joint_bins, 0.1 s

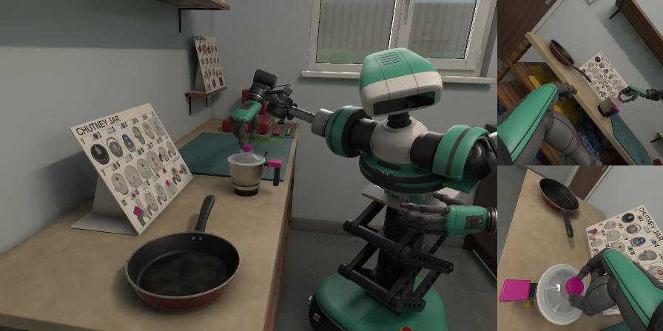R joints -36 110 87 110 93 -78 28, 561 -252 963, 1 0 -100, 97 25 0, 15, tips 15 26 124, 15 66 125, 6 45 63, -10 43 56, -22 42 51. L joints 57 130 -68 139 38 53 130, 378 228 904, -5 -100 -4, -100 5 2, 96, tips 15 22 118, 21 -115 119, 4 -116 120, -13 -116 117, -28 -112 96. Torso joints 75. Base. Camera 1180 597 1244, -57 -76 -32, -81 59 3

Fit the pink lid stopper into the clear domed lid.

128 128 128 128 128 128 128 0 128 128 128 128 128 128 128 128 128 128 128 128 128 128 128 128 128 128 128 128 128 128 255 128 128 128 128 128 128 128 128 128 128 128 128 128 128 128 128 128 128 128
